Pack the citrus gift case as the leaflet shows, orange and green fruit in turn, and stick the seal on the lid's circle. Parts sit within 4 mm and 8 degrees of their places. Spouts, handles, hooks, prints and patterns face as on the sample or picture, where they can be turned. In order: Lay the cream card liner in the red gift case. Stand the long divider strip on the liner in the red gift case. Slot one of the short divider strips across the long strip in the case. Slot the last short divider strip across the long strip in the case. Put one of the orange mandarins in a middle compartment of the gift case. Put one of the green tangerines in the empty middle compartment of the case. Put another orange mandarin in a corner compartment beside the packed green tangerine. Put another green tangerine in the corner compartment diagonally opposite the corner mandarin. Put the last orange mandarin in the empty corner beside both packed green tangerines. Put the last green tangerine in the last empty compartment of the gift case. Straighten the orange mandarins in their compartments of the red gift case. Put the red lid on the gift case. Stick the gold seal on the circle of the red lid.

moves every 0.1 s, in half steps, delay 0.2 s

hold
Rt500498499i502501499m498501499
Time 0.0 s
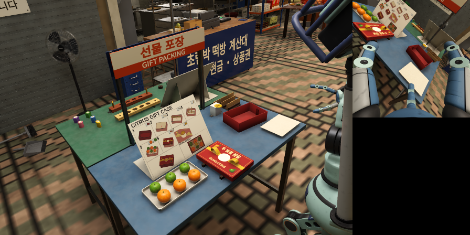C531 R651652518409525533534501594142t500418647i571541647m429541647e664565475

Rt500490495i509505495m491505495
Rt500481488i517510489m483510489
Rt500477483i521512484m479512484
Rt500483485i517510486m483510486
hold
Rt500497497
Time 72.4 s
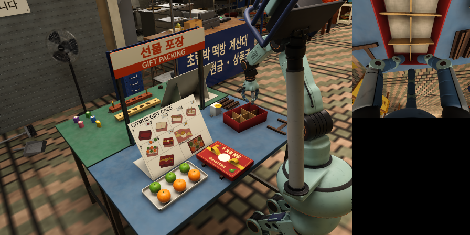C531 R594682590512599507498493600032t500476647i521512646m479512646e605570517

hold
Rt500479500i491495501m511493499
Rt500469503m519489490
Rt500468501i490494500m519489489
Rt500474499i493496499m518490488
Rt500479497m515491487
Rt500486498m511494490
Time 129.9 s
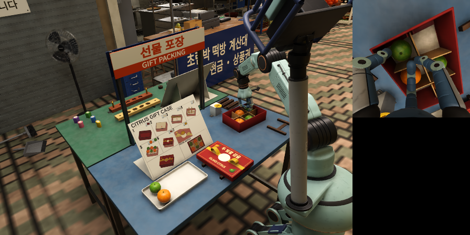C531 R589700596516598491464497407038t500446646i513508648m510495627e597597527

R500430500
R497418497499498502500
R485418479500494504500
R470430457501488507500
R453460435503480510500
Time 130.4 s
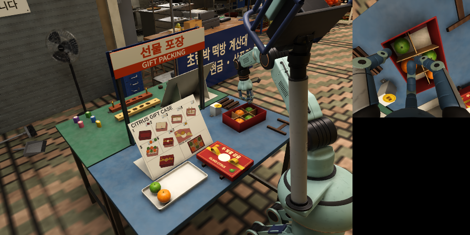C531 R587680593514599492467497406038t500446646i513508648m510495627e598588521

R443490418504474512500
R437502411504474512500
R437504411504474512500
R437504411505474513500
R437504411505474513500
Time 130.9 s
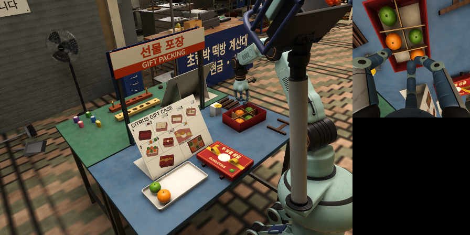C531 R573677573505600498488499401038t500446646i513508648m510495627e596573503

R437504411506472511500
R439504412506472511500
R437502411506474511500
R437502411507474509500
R437504411508474508500
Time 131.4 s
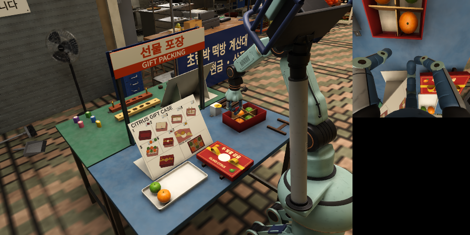C531 R554678546493600506516507402038t500446646i514508648m510495627e596564486

R437504411508474508500
R435504411507474505500
R437504411507474503500
R437504411507474503500
R435504411506474500500
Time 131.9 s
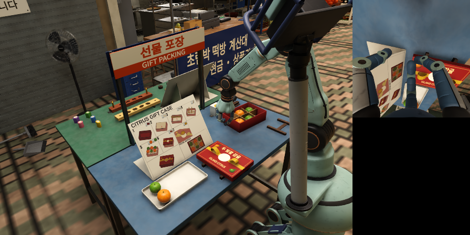C531 R538679524488599511537515408038t500446646i514508648m510495627e597561476

R435504411507474499500
R436506413505474498500
R435506411505474498500
R435504411504474495500
R437504411505474493500
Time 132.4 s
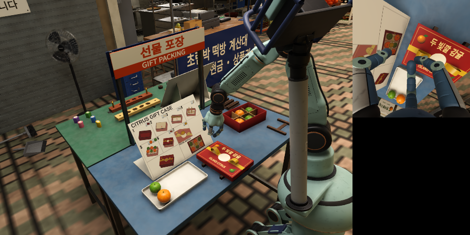C531 R519680497486598515561520423038t500446646i514508648m510495627e592561472

R436504413503474493500
R436504413503476493500
R437506411504476491500
R435506411502474490500
R435506411500474489500
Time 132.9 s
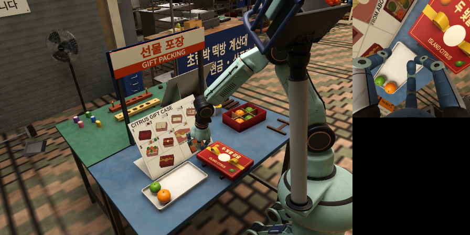C531 R504681475490598517577518439038t500446646i514508648m510495627e578566467

R435504411501476487500
R438504414501476487500
R437504411500474489500
R437506411500474489500
R438508414500476489500
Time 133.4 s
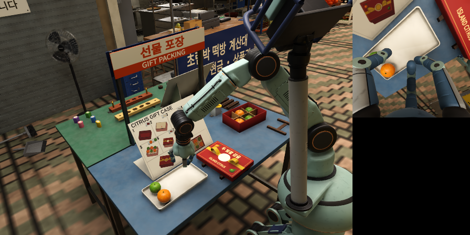C531 R486682451498599517591509460038t500446646i514508648m510495627e560577456

R442514420500478489500
R454532438499482491500
R469548459498488495500
R484544481498494499500
R494532493
